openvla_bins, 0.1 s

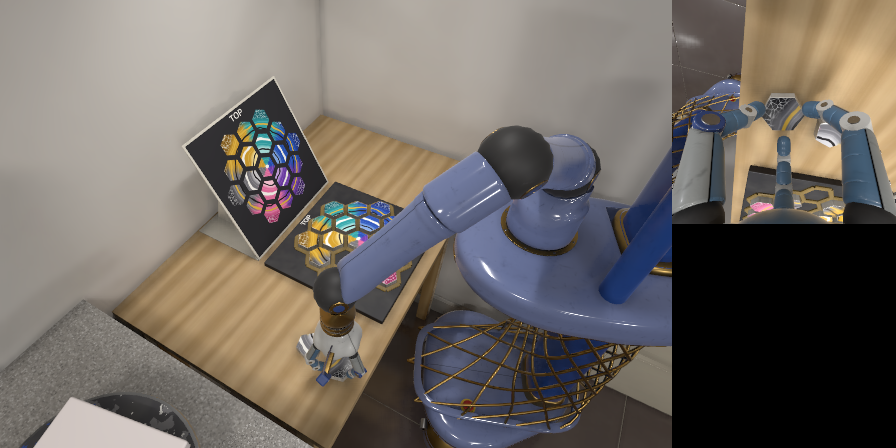R 6 276 914, 2 68 74, -70 -52 49, 49, tips 0 -33 147, 28 16 146, -28 16 147. Base. Camera 892, -1 -67 -74

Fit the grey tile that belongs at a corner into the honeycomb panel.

128 129 129 128 128 128 87 128 129 128 127 128 128 128 128 128 128 128 128
